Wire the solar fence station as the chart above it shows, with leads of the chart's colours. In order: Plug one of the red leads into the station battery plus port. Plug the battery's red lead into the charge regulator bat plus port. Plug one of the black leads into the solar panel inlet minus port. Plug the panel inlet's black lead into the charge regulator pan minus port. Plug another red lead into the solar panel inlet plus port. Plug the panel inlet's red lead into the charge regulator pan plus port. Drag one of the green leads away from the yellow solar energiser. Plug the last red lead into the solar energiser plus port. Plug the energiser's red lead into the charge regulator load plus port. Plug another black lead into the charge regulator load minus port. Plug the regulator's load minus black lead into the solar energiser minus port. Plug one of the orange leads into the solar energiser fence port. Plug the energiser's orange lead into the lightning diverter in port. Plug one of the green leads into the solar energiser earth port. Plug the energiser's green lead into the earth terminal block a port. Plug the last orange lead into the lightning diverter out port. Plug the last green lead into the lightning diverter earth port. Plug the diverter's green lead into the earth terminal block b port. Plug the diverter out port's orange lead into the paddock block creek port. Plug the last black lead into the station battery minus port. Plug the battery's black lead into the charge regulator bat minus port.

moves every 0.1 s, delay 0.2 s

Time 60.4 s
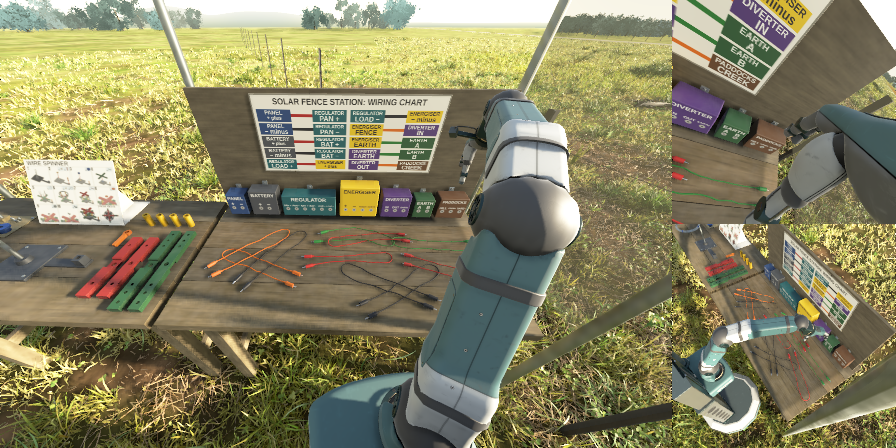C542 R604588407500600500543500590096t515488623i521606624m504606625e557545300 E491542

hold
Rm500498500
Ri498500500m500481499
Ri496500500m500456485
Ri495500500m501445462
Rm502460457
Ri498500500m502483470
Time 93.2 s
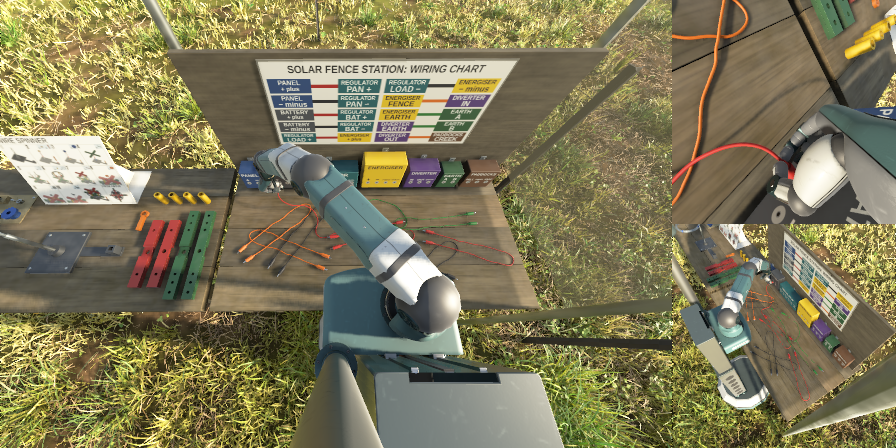C564 R441709394544586527411545500000t518536607i519553608m506544574e491601327 E500564

R500499510t502522485m500500497
R500498511501501501500m500500497
Rm500500497
Rm500500497
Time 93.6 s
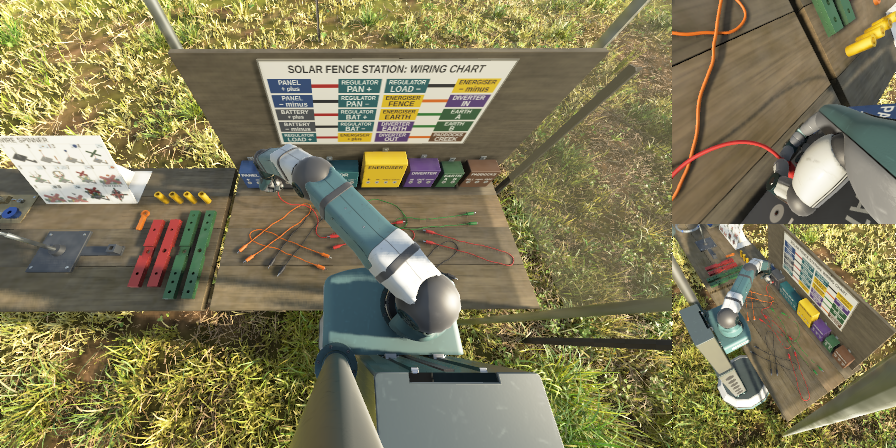C564 R441710395544586527411546501000t520538605i519552607m507544570e492604328 E500564

hold
Rm500500497
R499497507
R499496506
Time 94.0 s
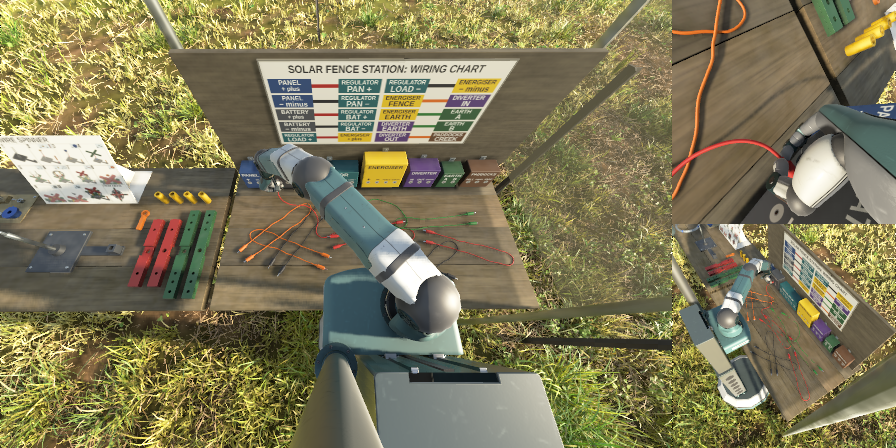C564 R441710396544586527411545501000t520538605i519553607m507544566e492604329 E500564

Rm500501498
R499496508
R498497509
R498497510
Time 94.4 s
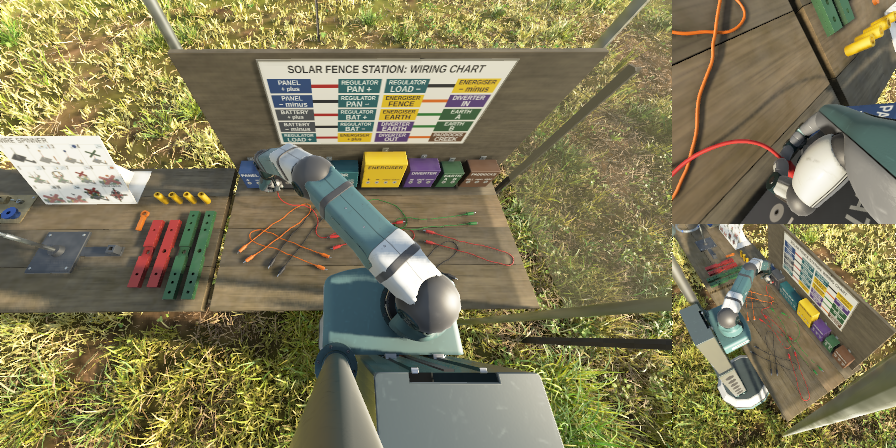C564 R441710395544586527411545501000t520538605i519553607m507544564e492603328 E500564

hold
R498496511
hold
hold
R499496504500500501500t501521486
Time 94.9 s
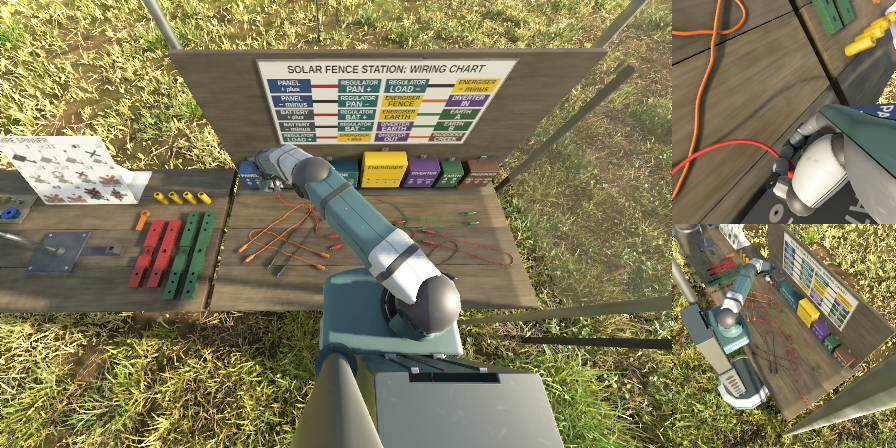C564 R441710395544586527411546501000t520538605i519553607m507545563e491604328 E500564

R499496498t500514493i503486490m500500502
R499497498t499499498i500502497m500499507
R498497498500500500500t498489501i498514500m500499507
R496492497500499500500t498487502i498516500
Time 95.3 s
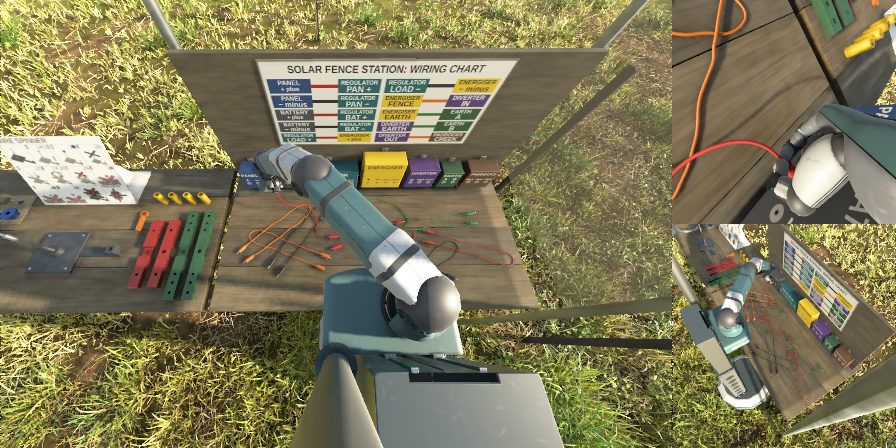C564 R441709394543586527411545501000t519538605i519553608m507545564e491602327 E500564

R493486493t498488504i498514501m500500502
R492477490500498500500t499495500i499505500m500500504
R495468490t500499499
R508466491502501502500i500498500
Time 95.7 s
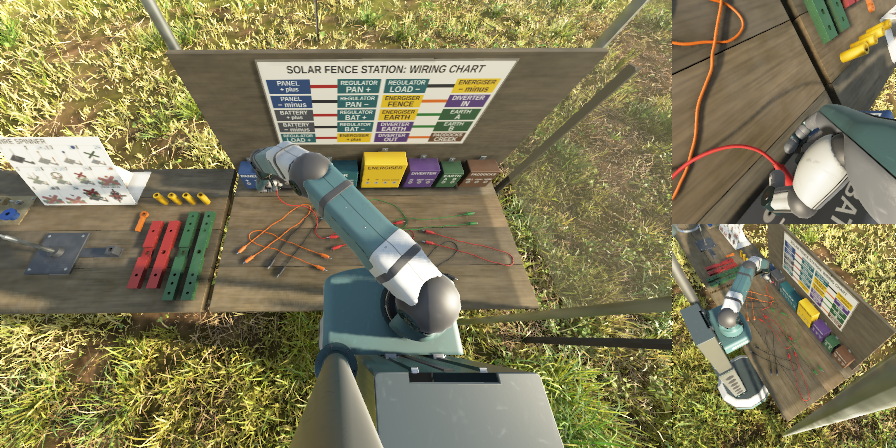C564 R438705392543586528411545499017t517525608i517570607m507544571e491599326 E500564

R524470490503504504500i500499500
R541478489504507505500
R552486489504508505500
R561493488504510504500
